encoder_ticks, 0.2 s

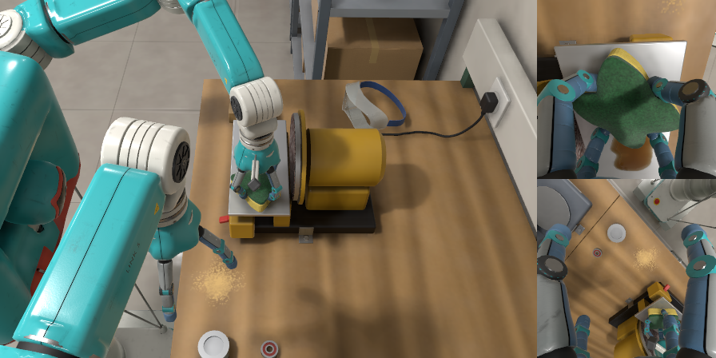R joints 107 58 -70 108 117 -98 -14, 381 -157 1159, 0 0 -100, 0 100 0, 126, tips 0 -73 123, 72 0 123, 0 72 123, -72 0 123. L joints 105 40 -98 89 -70 71 -74, 486 109 989, 1 -1 -100, -73 -68 0, 46, tips 0 35 123, 37 0 123, 0 -24 123, -35 0 123. Torso joints 450. Camera 493 -471 1725, 2 63 -78, 100 -1 2
3266,2710,1254,3279,3382,938,1888,126,0,-73,123,72,0,123,0,72,123,-72,0,123,3242,2508,927,3059,1253,2860,1207,46,0,35,123,37,0,123,0,-24,123,-35,0,123,450

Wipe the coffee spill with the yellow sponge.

3265,2709,1253,3278,3381,938,1888,126,0,-73,123,72,0,123,0,72,123,-72,0,123,3231,2571,914,3098,1244,2854,1179,33,0,33,123,31,0,122,0,-23,123,-29,0,122,450
